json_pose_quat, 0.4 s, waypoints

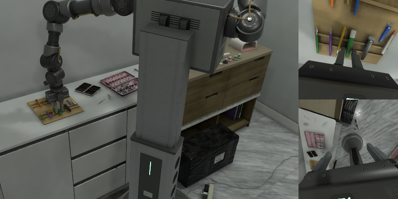R 457 14 1272, 0 0 -100, 0 -100 0, 110. L -39 599 804, 0 0 -100, 87 -49 0, 21. Base. Camera -1187 -377 1828, 78 31 -54, 41 -91 6
{"right": {"position": [0.457, 0.014, 1.272], "rotation": [0.000, 1.000, 0.000, 0.000], "gripper": 0.110}, "left": {"position": [-0.039, 0.599, 0.804], "rotation": [0.000, 0.862, 0.507, -0.002], "gripper": 0.021}, "base": [0.000, 0.000, 0.000]}

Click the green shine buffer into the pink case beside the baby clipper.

{"right": {"position": [0.456, 0.014, 1.273]}, "left": {"position": [-0.038, 0.599, 0.801], "gripper": 0.000}}
